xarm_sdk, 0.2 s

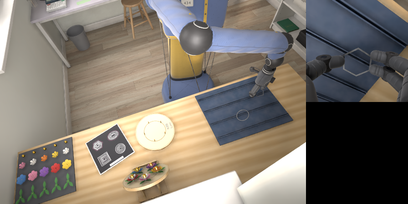R 560 302 824, 0 0 -100, -64 77 0, 48, tips 0 -35 161, 15 35 163, -15 36 163. Base. Camera 1193 -224 1848, -53 -8 -84, 7 99 -13
arm.set_servo_cartesian([559.6, 302.0, 824.1, 179.9, -0.2, -140.0])
arm.set_gripper_position(269)
arm.move_thumb(0.0, -35.2, 160.5)
arm.move_index(15.2, 34.9, 163.1)
arm.move_middle(-15.2, 36.0, 162.5)
base.move(0.0, 0.0, 0.0)

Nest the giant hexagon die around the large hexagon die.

arm.set_servo_cartesian([571.9, 248.4, 827.1, 179.8, -0.2, -142.0])
arm.set_gripper_position(258)
arm.move_thumb(0.0, -34.0, 160.2)
arm.move_index(15.2, 34.6, 163.0)
arm.move_middle(-15.2, 34.0, 162.1)
